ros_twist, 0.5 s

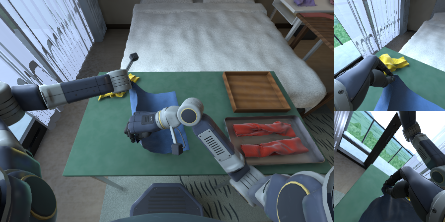R 291 116 954, 0 38 -92, 0 92 38, 0, tips 14 38 125, 25 48 125, 6 52 127, -10 43 56, -22 42 51. L 585 181 928, 41 -29 -87, -57 -82 0, 0, tips 17 -38 125, 17 -51 126, 6 -45 62, -10 -43 56, -22 -42 51. Base. Head 0 57. Camera 72 1 1451, 56 0 -83, 0 -100 0

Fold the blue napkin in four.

right_twist: {linear: {x: 0.007, y: -0.059, z: -0.009}, angular: {x: 0.04, y: -0.01, z: 0.04}}
right_gripper: {position: 0.000}
right_thumb: {thumb_x: 0.000, thumb_y: 0.000, thumb_z: 0.000}
right_index: {index_x: 0.000, index_y: 0.000, index_z: 0.000}
right_middle: {middle_x: 0.000, middle_y: 0.000, middle_z: 0.000}
right_ring: {ring_x: 0.000, ring_y: 0.000, ring_z: 0.000}
right_little: {little_x: 0.000, little_y: 0.000, little_z: 0.000}
left_twist: {linear: {x: 0.013, y: -0.069, z: -0.004}, angular: {x: 0.03, y: 0.02, z: 0.03}}
left_gripper: {position: 0.000}
left_thumb: {thumb_x: 0.000, thumb_y: 0.000, thumb_z: 0.000}
left_index: {index_x: 0.000, index_y: 0.000, index_z: 0.000}
left_middle: {middle_x: 0.000, middle_y: 0.000, middle_z: 0.000}
left_ring: {ring_x: 0.000, ring_y: 0.000, ring_z: 0.000}
left_little: {little_x: 0.000, little_y: 0.000, little_z: 0.000}
cmd_vel: {linear: {x: 0.000, y: 0.000}, angular: {z: 0.000}}
head: {pan: 0.00, tilt: 0.00}
